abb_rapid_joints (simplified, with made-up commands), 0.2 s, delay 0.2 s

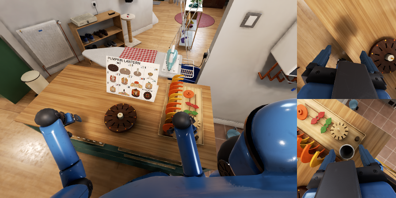R joints 3 -18 140 -31 -110 58, 319 -336 1017, 12 -49 -87, -97 -25 1, 76. L joints 12 11 115 0 -104 0, 536 313 1030, 37 8 -93, 21 -98 0, 94. Torso joints 764. Base. Camera 101 -22 1681, 58 -18 -80, -30 -95 0
T_ROB_R: MoveAbsJ [3.2,-17.8,140.3,-30.5,-109.8,58.3], v10, fine, tool0;
T_ROB_R: g_MoveTo 76.4;
T_ROB_L: MoveAbsJ [12.1,10.9,115.4,0.2,-104.3,-0.1], v10, fine, tool0;
T_ROB_L: g_MoveTo 94.0;
Set_torso [763.7];
Set_base [0.0,0.0,0.0];

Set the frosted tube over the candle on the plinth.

T_ROB_R: MoveAbsJ [3.0,-19.8,135.4,-29.6,-104.1,62.0], v100, fine, tool0;
T_ROB_R: g_MoveTo 36.4;
T_ROB_L: MoveAbsJ [12.1,10.9,115.3,0.2,-104.3,-0.1], v10, fine, tool0;
Set_base [0.1,0.1,0.0];
